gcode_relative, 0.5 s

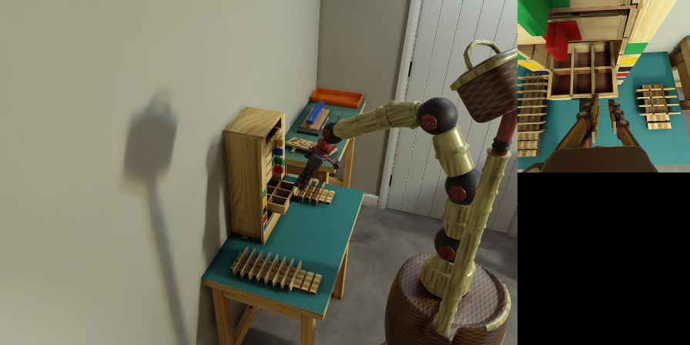R 657 -32 222, 40 13 -91, 29 -96 -1, 19. Base. Camera -131 1192 1268, 53 -64 -56, -78 -62 -3

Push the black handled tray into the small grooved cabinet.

G91 G1 X-47.6 Y18.0 Z-26.9
